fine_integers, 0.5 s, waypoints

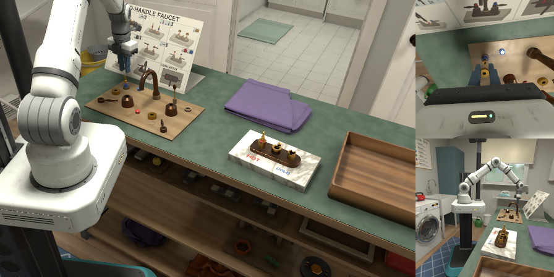R 37 616 97, 0 1 -100, 92 -40 -1, 18. Base. Camera 461 -623 753, -5 79 -61, 99 10 6
3706,61558,9681,-26187,-17224,1,1780,0,0,0

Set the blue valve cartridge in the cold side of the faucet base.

3630,61154,6168,-26055,-17412,-6,1780,25,0,2
